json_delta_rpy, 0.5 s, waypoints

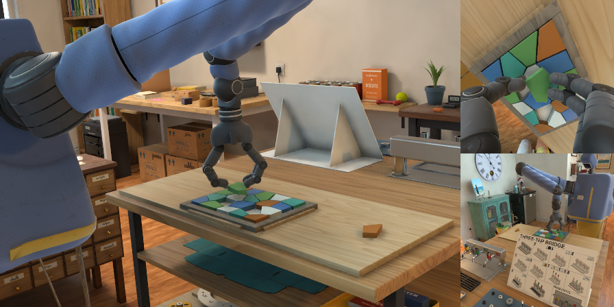R 576 -107 907, 2 0 -100, 86 -51 2, 39, tips 0 -31 159, 15 30 160, -15 30 160. Camera -273 -1321 1341, 55 80 -23, 81 -58 -6

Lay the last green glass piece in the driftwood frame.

{"arm": {"position": {"x": -29.7, "y": -99.8, "z": -10.5}, "rotation": {"roll": -0.5, "pitch": 0.4, "yaw": -11.4}, "grip": 0.16, "thumb": {"thumb_x": 0.0, "thumb_y": 6.8, "thumb_z": -3.0}, "index": {"index_x": 0.0, "index_y": -6.1, "index_z": -2.1}, "middle": {"middle_x": 0.0, "middle_y": -6.1, "middle_z": -2.1}}}
